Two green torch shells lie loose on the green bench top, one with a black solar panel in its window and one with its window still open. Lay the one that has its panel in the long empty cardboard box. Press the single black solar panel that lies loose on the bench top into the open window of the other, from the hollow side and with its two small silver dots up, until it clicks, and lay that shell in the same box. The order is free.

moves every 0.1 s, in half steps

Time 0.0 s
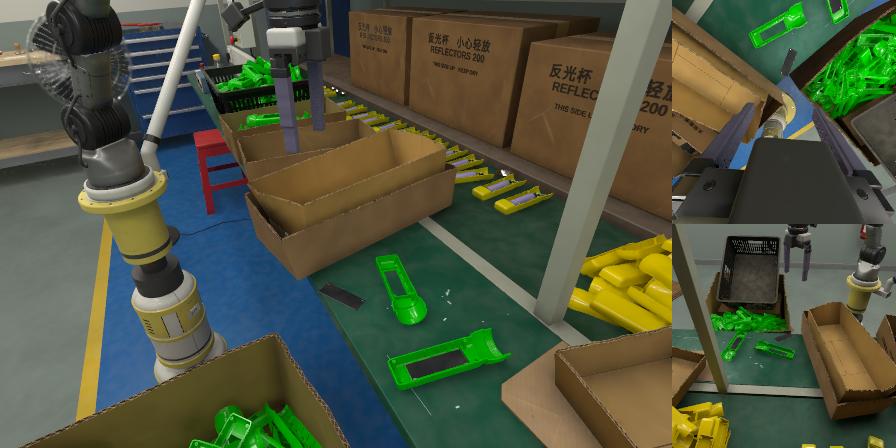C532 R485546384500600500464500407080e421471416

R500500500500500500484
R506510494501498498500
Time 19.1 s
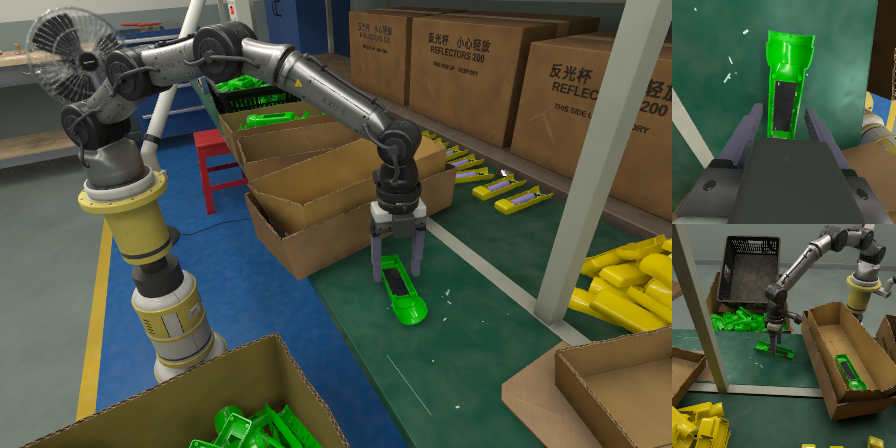C532 R519612382500600500401500485058e457518406

R500528500
R500524500
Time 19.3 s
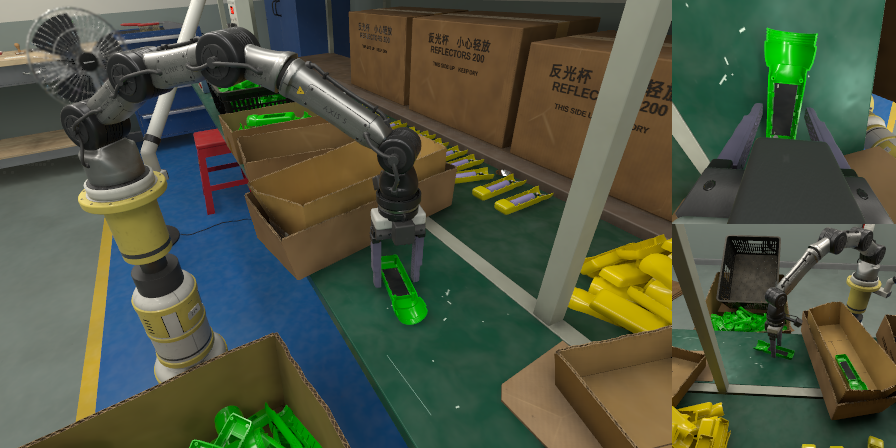C532 R519614382500600500401500485058e457520406

R500514500
hold
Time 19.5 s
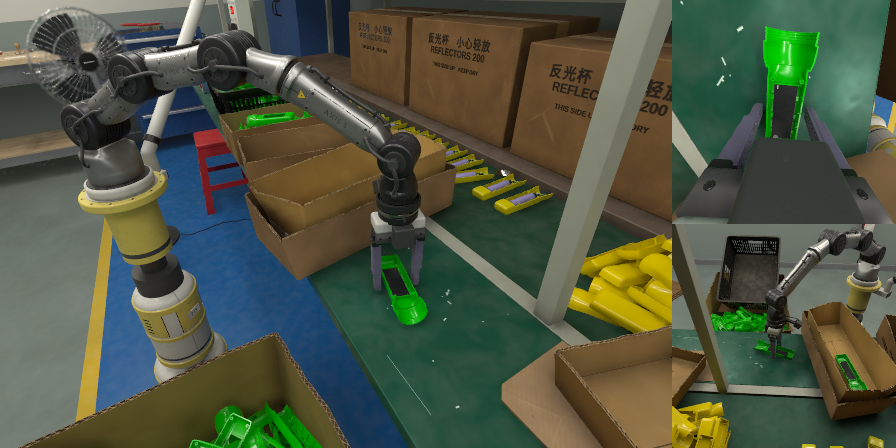C532 R519616382500600500401500485058e458521406

hold
R500500500500500500479
hold
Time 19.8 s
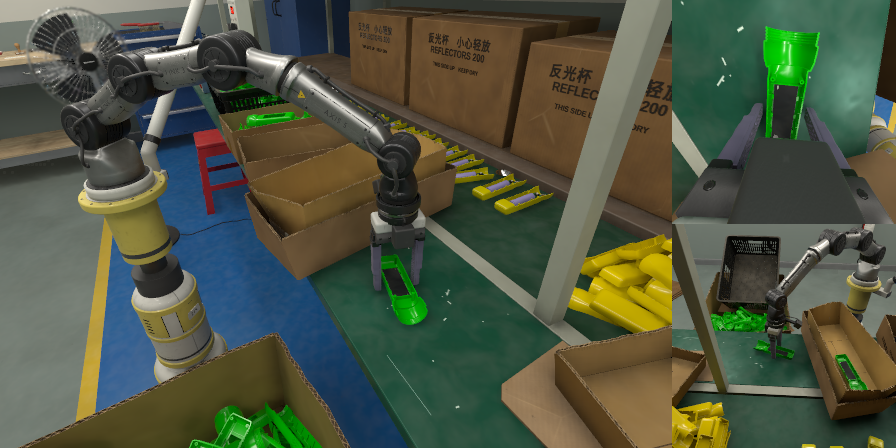C532 R519616382500600500401500485055e458521406

hold
hold
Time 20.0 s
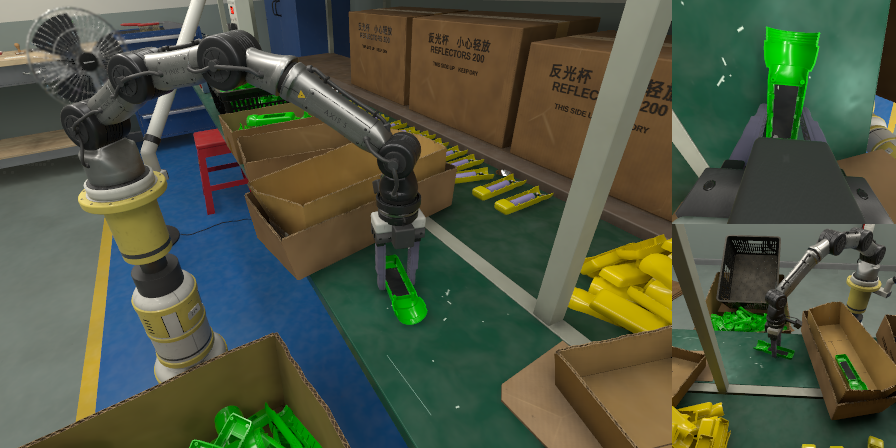C532 R519616382500600500401500485043e458521406

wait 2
R500488500500500500490
R500468500
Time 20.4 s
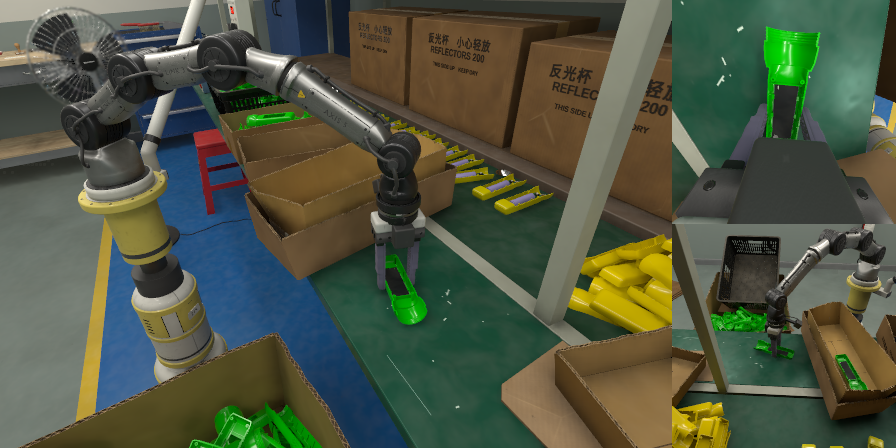C532 R519615382500600500401500485043e457520406

R502454501
R500456500
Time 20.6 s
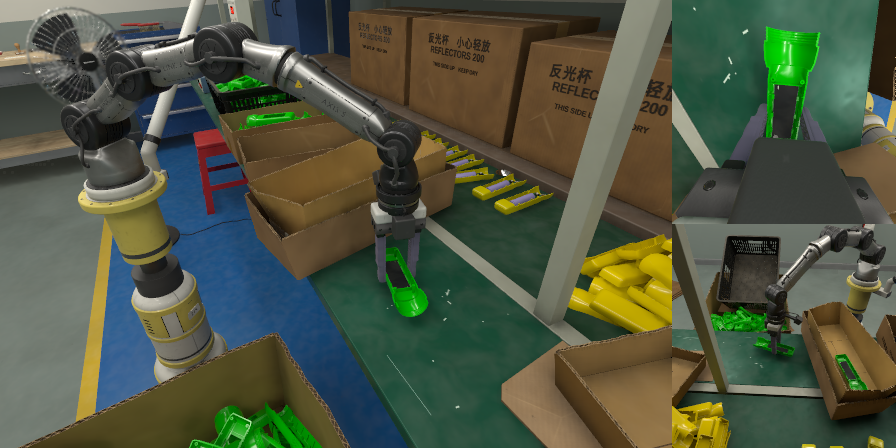C532 R519610382500600500401500485042e457517406

R500468500
R500484500
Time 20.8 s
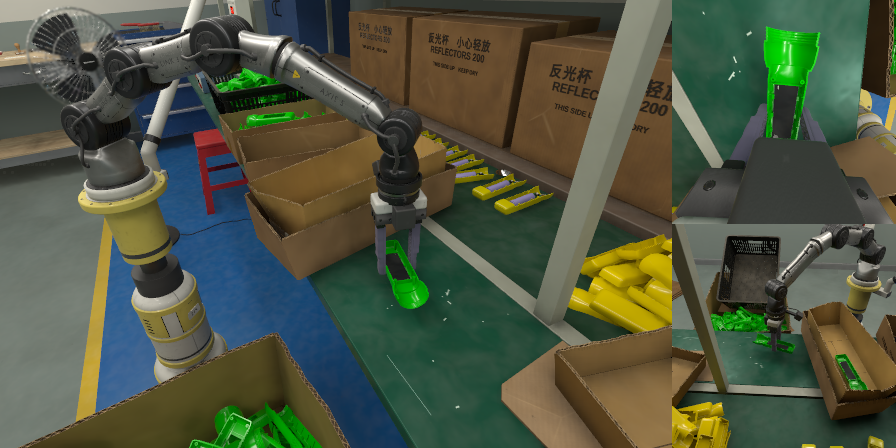C532 R519606382500600500401500485042e456515406

hold
hold
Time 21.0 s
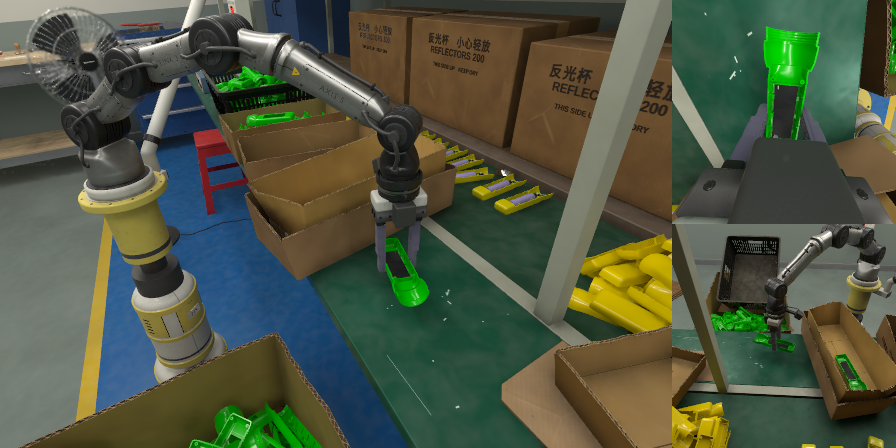C532 R519606382500600500401500485042e456515407

R498478506500510500500
R494452511500520500500
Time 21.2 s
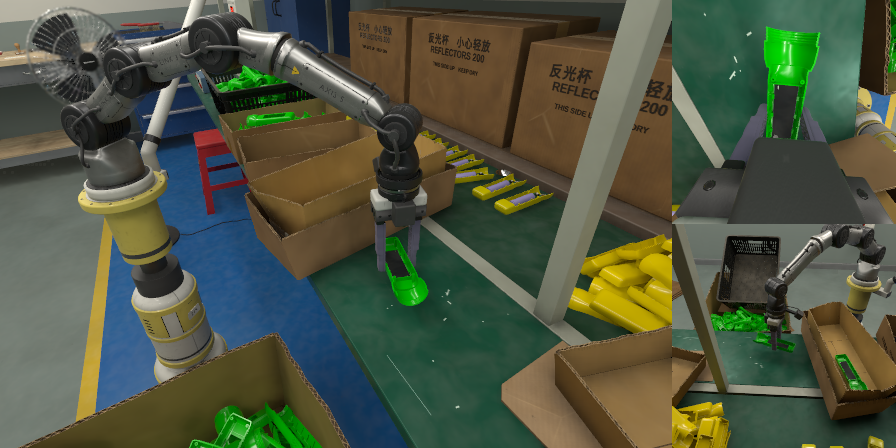C532 R518604382500600500401500488042e455514407

R490426516500528500500
R487412519500532500500
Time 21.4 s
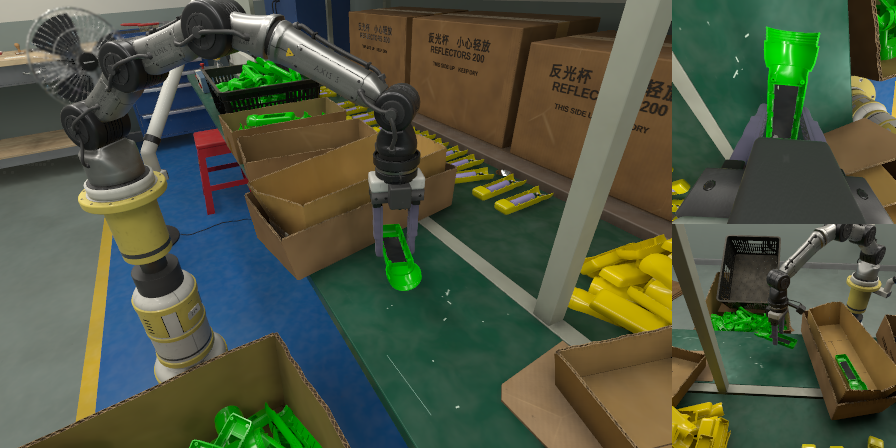C532 R518599383500600500400500496042e453508408

R487408525500536500500
R483414530501538503500
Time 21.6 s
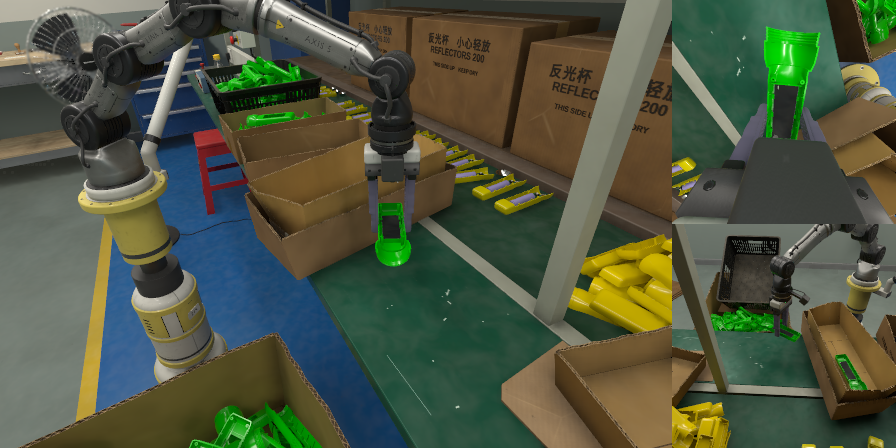C532 R516586387501600500401501512042e450501411

R476428538501538503500
R470442549500538500500
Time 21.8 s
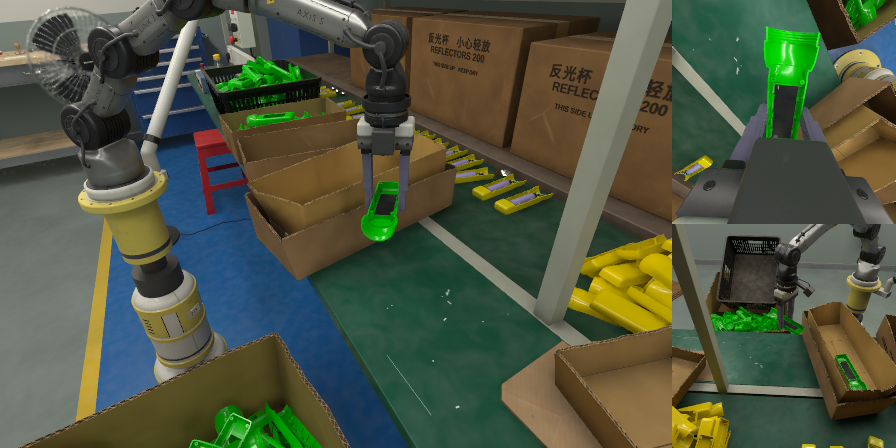C532 R513577391500600500404500527042e447495413

R463460561500538500500
R458474570502538501500
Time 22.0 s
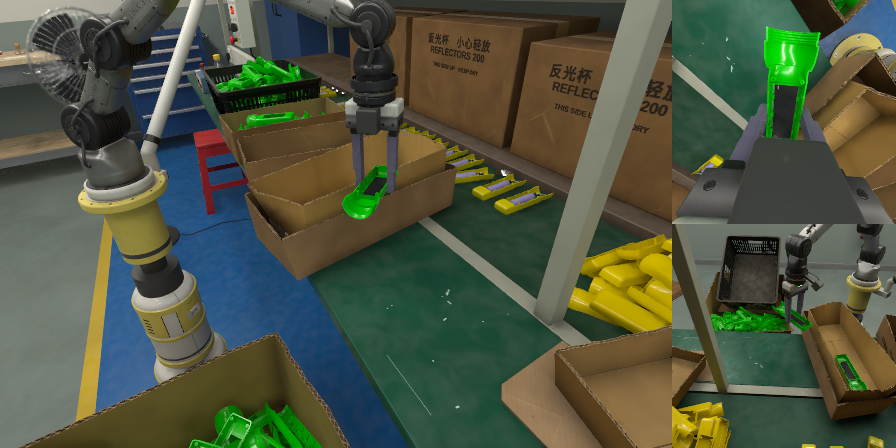C532 R510573397500600500409500541042e443489418

R454486579502538501500
R450496586500538500500
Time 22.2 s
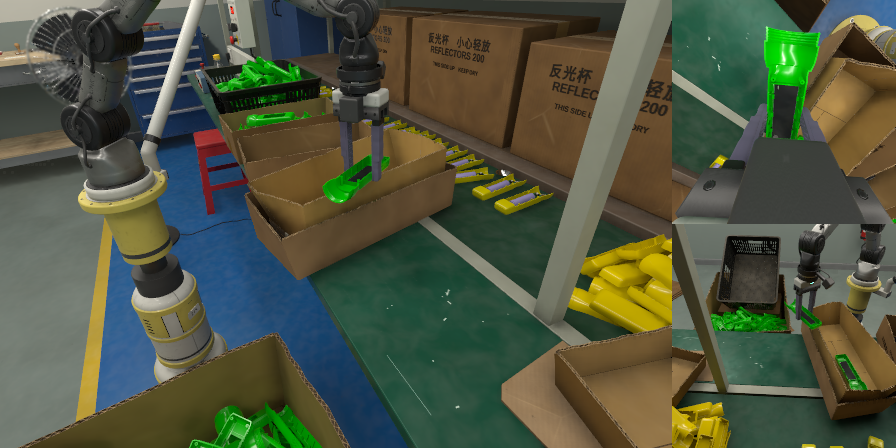C532 R505571406500600500415500553042e438484422

R446504589500538500500
R447510587502536501500
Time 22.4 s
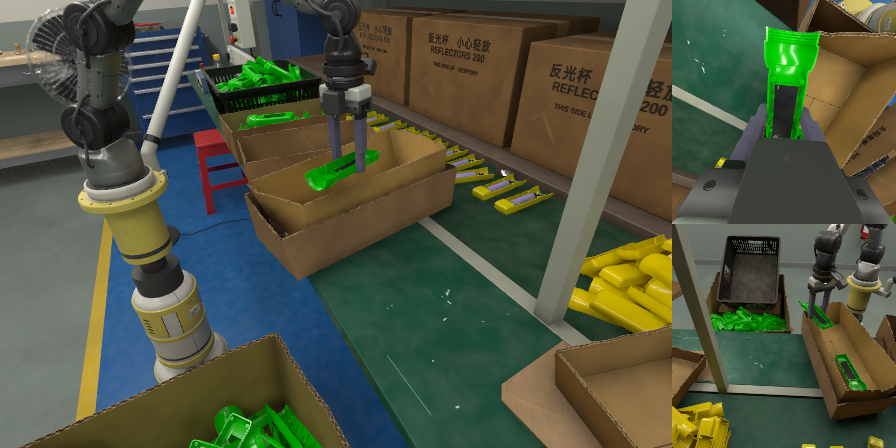C532 R499571416500600499424501565042e433479428

R452534578502534501500
R461560567500530500500
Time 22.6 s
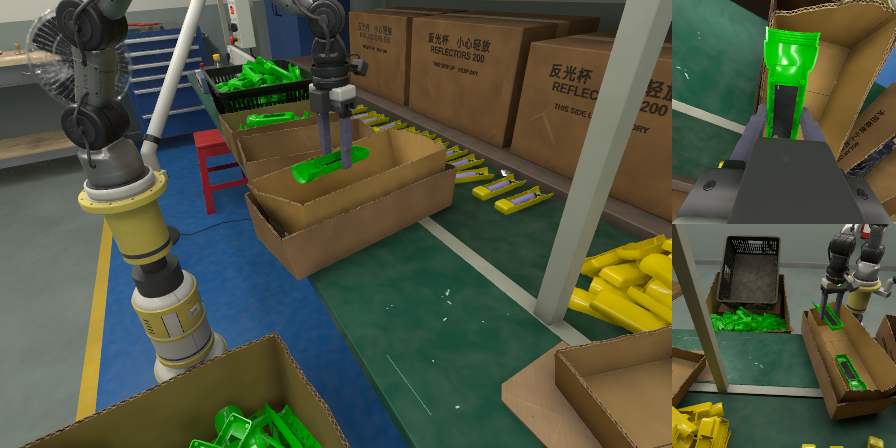C532 R493575424500600500433500574042e430477432

R474586542500520500500e522514516
R489598519
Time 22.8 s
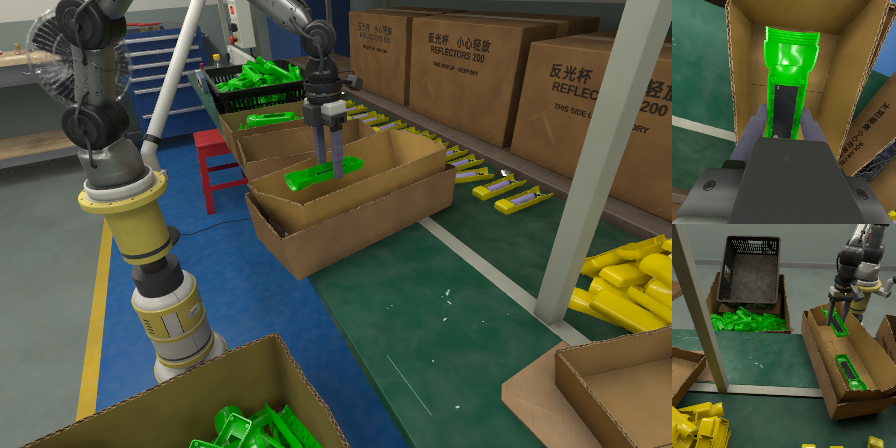C532 R490584430500600499440501580042e431478434

R496592505502502501500
R500576500
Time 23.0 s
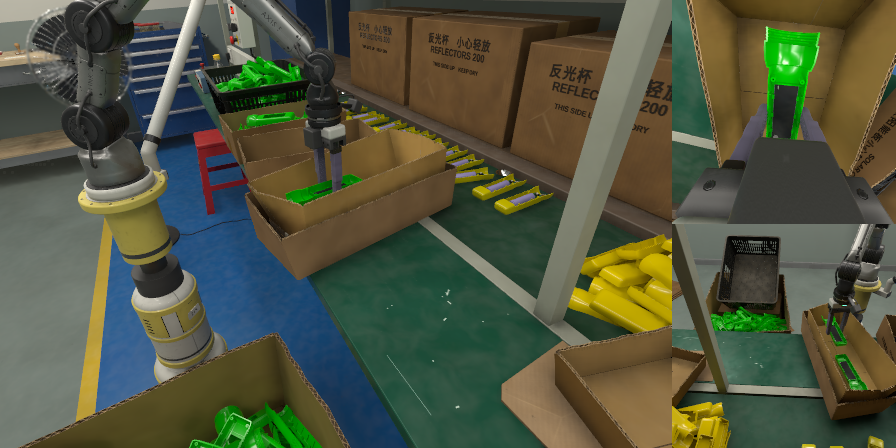C532 R490594430500600500440500580042e436482434

R500556500
R502538501
